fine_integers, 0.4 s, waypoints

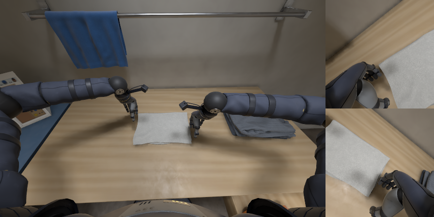R 404 -156 907, -40 5 -92, 92 -3 -40, 60, tips 15 9 124, 21 84 125, 4 84 125, -13 85 122, -27 87 109. L 499 157 907, -40 -7 -92, -91 -8 40, 60, tips 15 -9 124, 21 -84 125, 4 -84 125, -12 -84 122, -28 -87 109. Base. Head 0 49. Camera 128 0 1389, 66 0 -75, 0 -100 0
40428,-15604,90732,-20239,-19364,3699,5970,1498,948,12423,2092,8428,12502,427,8409,12481,-1255,8486,12162,-2737,8660,10923,49862,15690,90739,20659,-18797,-3602,5967,1460,-933,12421,2106,-8380,12508,417,-8420,12540,-1244,-8445,12198,-2755,-8682,10935,0,0,0,-13,8516

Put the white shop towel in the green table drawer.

40456,-12008,90482,-16311,-24293,3242,5924,1505,958,12425,2086,8460,12486,431,8427,12484,-1248,8447,12162,-2709,8690,10922,52876,12282,90586,16652,-23935,-3079,5975,1466,-939,12423,2102,-8399,12508,421,-8438,12543,-1241,-8464,12199,-2744,-8681,10936,1,0,1,-20,8518
